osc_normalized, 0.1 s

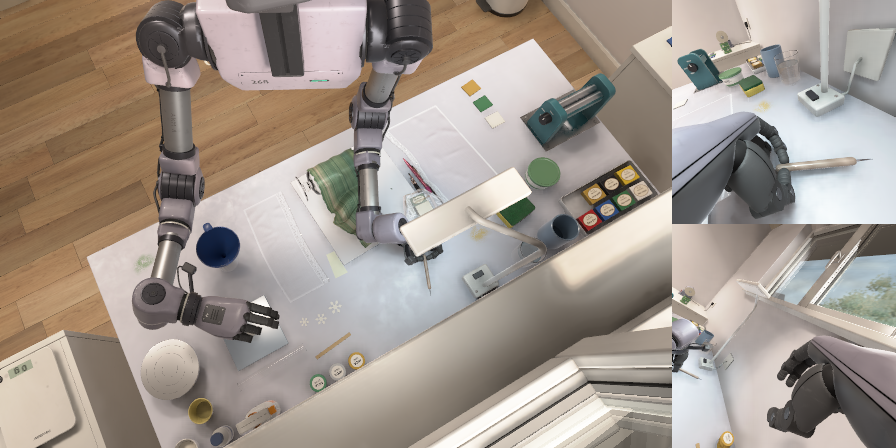R 545 -71 324, 15 60 -79, 15 77 62, 37, tips 15 21 124, 23 73 125, 5 73 126, -11 40 66, -27 38 59. L 353 340 14, 33 6 -94, 38 -92 7, 0, tips 15 -35 108, 22 -54 109, 5 -44 66, -12 -41 58, -27 -38 53. Base. Camera 652 74 1298, -30 1 -95, 3 100 0

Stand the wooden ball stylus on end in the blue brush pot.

[0.000, 0.000, 0.000, 0.000, 0.000, 0.000, 0.22, 0.000, 0.000, 0.000, 0.000, 0.000, 0.000, 0.000, 0.000, 0.000, 0.000, 0.000, 0.000, 0.000, 0.000, 0.000, -0.003, 0.000, 0.034, 0.000, 0.000, 0.000, 1.00, 0.000, 0.000, 0.000, 0.000, 0.000, 0.000, 0.000, 0.000, 0.008, 0.000, 0.000, 0.000, 0.000, 0.000, 0.000, 0.000, 0.000, 0.000]
